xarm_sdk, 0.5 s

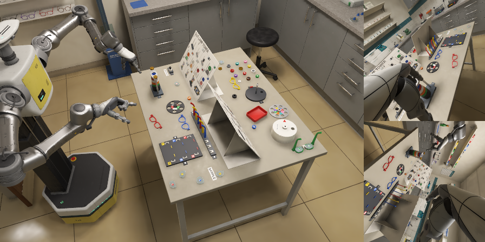R 637 -254 357, 91 -18 -37, 19 98 -1, 74, tips 9 -10 133, 17 112 134, 7 47 80, -11 43 72. L 568 270 213, 0 0 -100, -94 34 0, 73, tips 9 10 133, 17 -111 135, 6 -47 80, -11 -43 71. Base. Camera 908 -1181 1298, -2 67 -74, 100 -4 -7
right.set_servo_cartesian([637.4, -253.9, 356.5, -178.5, 68.3, 170.7])
right.set_gripper_position(604)
right.move_thumb(8.7, -10.1, 133.0)
right.move_index(16.8, 112.3, 133.9)
right.move_middle(6.5, 47.3, 80.1)
right.move_ring(-10.8, 43.1, 71.9)
left.set_servo_cartesian([567.6, 269.8, 213.1, -179.9, -0.1, -109.9])
left.set_gripper_position(596)
left.move_thumb(8.7, 10.1, 133.0)
left.move_index(16.9, -110.6, 134.9)
left.move_middle(6.4, -46.8, 80.1)
left.move_ring(-11.1, -43.4, 71.2)
base.move(0.0, 0.0, 0.0)

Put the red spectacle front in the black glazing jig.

right.set_servo_cartesian([602.3, -272.2, 253.6, -190.5, 18.4, 126.3])
right.set_gripper_position(607)
right.move_thumb(8.8, -9.9, 133.1)
right.move_middle(6.5, 47.3, 80.0)
right.move_ring(-10.5, 42.9, 71.8)
left.set_servo_cartesian([567.8, 269.7, 213.6, -179.8, -0.2, -109.9])
left.set_gripper_position(597)
left.move_thumb(8.8, 9.9, 133.1)
left.move_index(16.8, -112.5, 134.8)
left.move_middle(6.4, -46.8, 80.0)
left.move_ring(-11.2, -43.5, 71.8)
